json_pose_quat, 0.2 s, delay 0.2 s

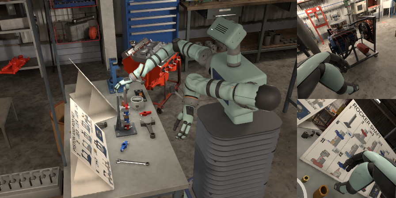R 578 -425 88, 35 8 -93, 94 4 35, 39, tips 12 14 104, 20 65 105, 5 65 106. L 450 342 336, 48 -1 -88, -1 -100 1, 38, tips 13 -14 105, 20 -65 105, 5 -64 106. Base. Camera 753 1228 1074, -18 -83 -53, -97 22 -2
{"right": {"position": [0.578, -0.425, 0.088], "rotation": [0.099, 0.675, 0.715, 0.152], "gripper": 0.039, "thumb": [0.012, 0.014, 0.104], "index": [0.020, 0.065, 0.105], "middle": [0.005, 0.065, 0.106]}, "left": {"position": [0.450, 0.342, 0.336], "rotation": [0.005, 0.969, -0.005, 0.245], "gripper": 0.038, "thumb": [0.013, -0.014, 0.105], "index": [0.020, -0.065, 0.105], "middle": [0.005, -0.064, 0.106]}, "base": [0.000, 0.000, 0.000]}

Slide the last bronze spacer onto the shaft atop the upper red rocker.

{"right": {"position": [0.555, -0.444, 0.066], "rotation": [-0.088, 0.828, 0.499, 0.240], "thumb": [0.012, 0.013, 0.104]}, "left": {"index": [0.020, -0.064, 0.105]}}
